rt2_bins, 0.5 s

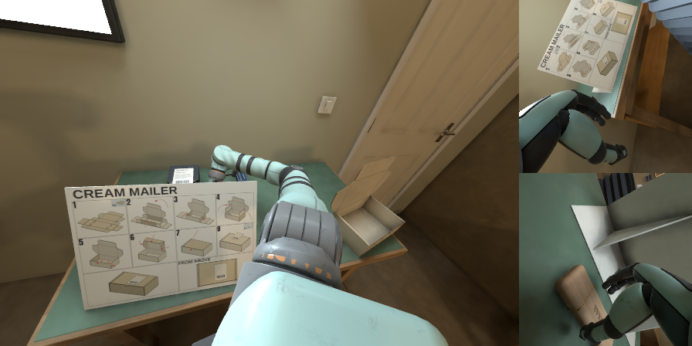R 354 -460 33, 32 25 -91, -53 85 5, 59, tips 13 4 105, 17 75 105, 4 76 106. L 438 134 115, 22 -8 -97, -1 100 -9, 41, tips 12 -12 105, 18 -67 105, 3 -66 105. Base. Head -72 36. Camera 94 -84 569, 17 -77 -61, -94 -32 13

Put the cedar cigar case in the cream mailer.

0 129 128 117 128 128 128 120 128 132 128 128 122 128 128 122 128 128 128 128 128 128 128 124 128 128 128 128 128 128 128 128 128 128 128 128 128 128
